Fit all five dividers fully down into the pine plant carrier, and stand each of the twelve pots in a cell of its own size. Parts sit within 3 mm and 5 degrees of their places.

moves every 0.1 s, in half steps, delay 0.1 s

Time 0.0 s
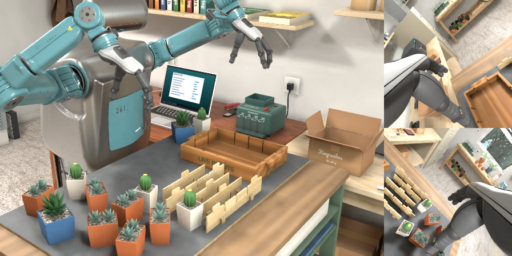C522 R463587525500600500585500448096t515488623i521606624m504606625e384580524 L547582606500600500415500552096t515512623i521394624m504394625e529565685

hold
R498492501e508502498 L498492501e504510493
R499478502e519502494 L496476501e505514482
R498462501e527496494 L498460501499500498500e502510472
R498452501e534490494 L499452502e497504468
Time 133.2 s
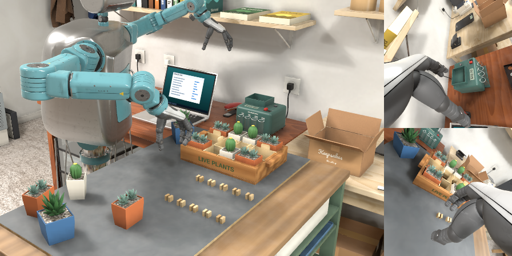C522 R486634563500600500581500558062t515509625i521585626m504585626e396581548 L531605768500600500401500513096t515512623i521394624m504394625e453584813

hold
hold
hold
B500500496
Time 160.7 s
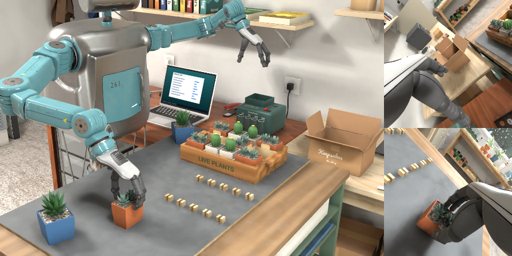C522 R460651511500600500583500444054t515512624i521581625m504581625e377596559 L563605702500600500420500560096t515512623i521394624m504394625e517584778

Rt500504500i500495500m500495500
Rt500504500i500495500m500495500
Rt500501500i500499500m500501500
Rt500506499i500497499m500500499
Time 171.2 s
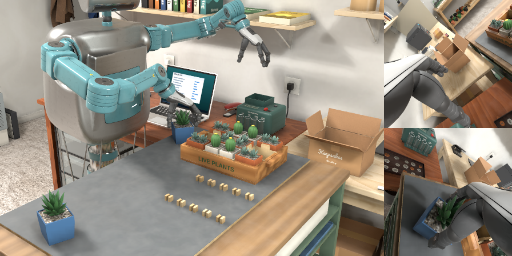C522 R494651649500600500597500524084t515497625i521596626m504597625e435601578 L563605702500600500420500560096t515512623i521394624m504394625e517584778

hold
Rt500504500i500496500m500495500
hold
Rt500504500i500496500m500495501
Rt500503500i500496500m500495501
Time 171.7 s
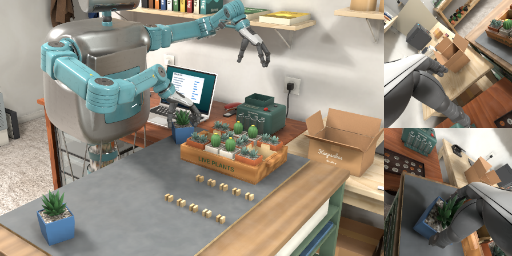C522 R494651649500600500597500524076t516501625i521592626m504592625e435601578 L563605702500600500420500560096t515512623i521394624m504394625e517584778

Rt500503500i500496500m500495500
Rt500503500i500496500m500495500
Rt499503500i500496500m500501500
Rt499499500i500501500m500500499
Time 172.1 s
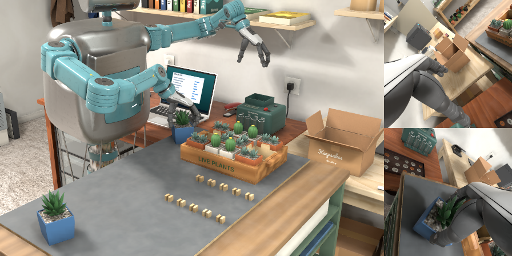C522 R494651649500600500597500524070t516503625i521588626m504588626e435601578 L563605702500600500420500560096t515512623i521394624m504394625e517584778

Rt500505500i500498500m500498499
Rt501510500i499494500m500496499
Rt501514500i499492500m500495500
Rt501512500
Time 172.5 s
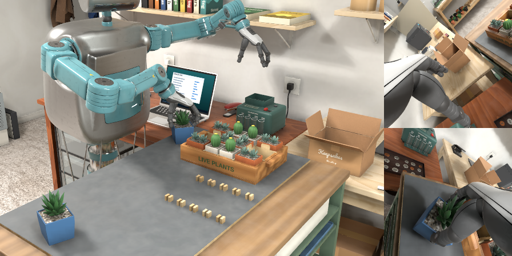C522 R494651649500600500597500524068t515505625i521588626m504588625e435601578 L563605702500600500420500560096t515512623i521394624m504394625e517584778

R500494500t500513500i500491500m500494500
R500482500
R502466499
R502452499
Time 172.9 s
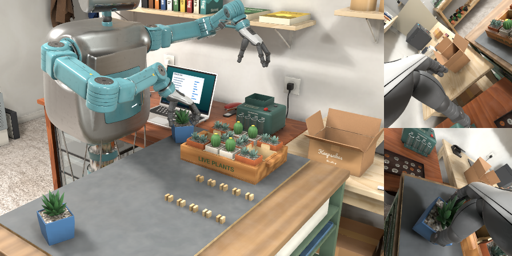C522 R494648649500600500597500524068t515505625i521587626m504587625e435599578 L563605702500600500420500560096t515512623i521394624m504394625e517584778

R508432491500508500500
R521412479500520500500
R535406463500534500500e512438505
R546414451500546500500e513440509
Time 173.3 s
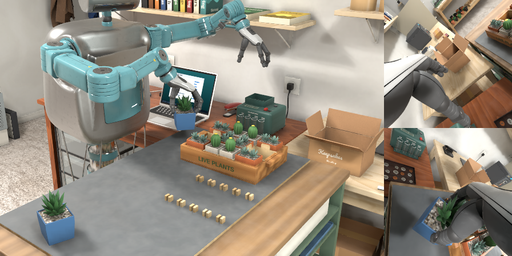C522 R498631644500600500599500511068t515505625i521587626m504587625e437589578 L563605702500600500420500560096t515512623i521394624m504394625e517584778

R552428445500552500500e515450514
R554442444500554500500e518464520
R554458442500554500500e519470521
R554472442500552500500e519476523
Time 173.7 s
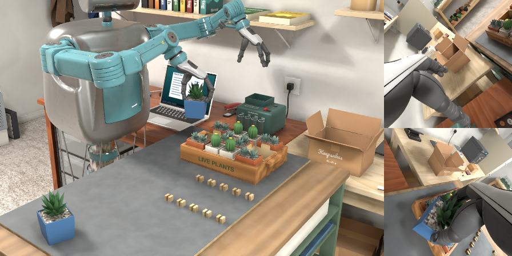C522 R509619632500600501596501472068t515505625i521587626m504587625e440581581 L563605702500600500420500560096t515512623i521394624m504394625e517584778

R549486448498548501500e519486523
R541500456498542501500e519494523
R531510466498532499500e516500518
R524514474499524498500e510502512
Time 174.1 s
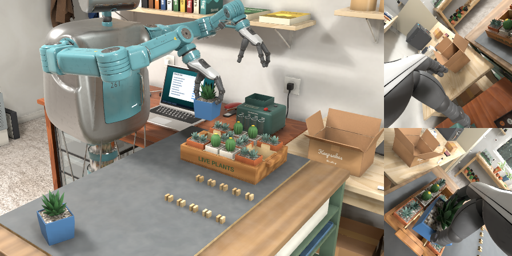C522 R518618623499600500583501444068t515505625i521587626m504587625e444579586 L563605702500600500420500560096t515512623i521394624m504394625e517584778

R514514485499514498500e506508507
Re503504503
hold
R499498502500500500500
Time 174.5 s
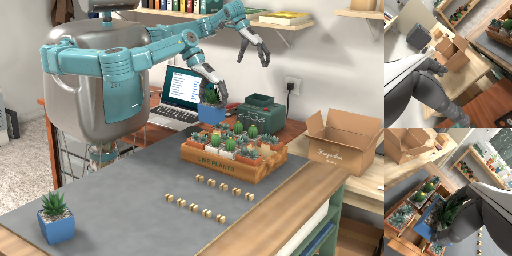C522 R520620621500600500579500439068t515505625i521587626m504587625e445580587 L563605702500600500420500560096t515512623i521394624m504394625e517584778

hold
R500512500
R498534501498500501500
R498550501496500501500
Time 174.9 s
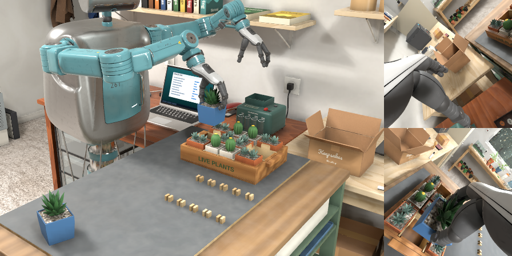C522 R520623621500600500579500439068t515505625i521587626m504587625e445582587 L563605702500600500420500560096t515512623i521394624m504394625e517584778

R499556502
R499554502
R498554501
R499550498e500524500
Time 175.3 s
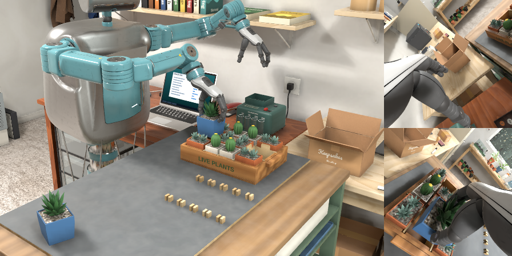C522 R519635621500600499579500439068t515505625i521587626m504587625e446588587 L563605702500600500420500560096t515512623i521394624m504394625e517584778

R500548500e501520502
R500542500e501518502
R500532500
R500522500
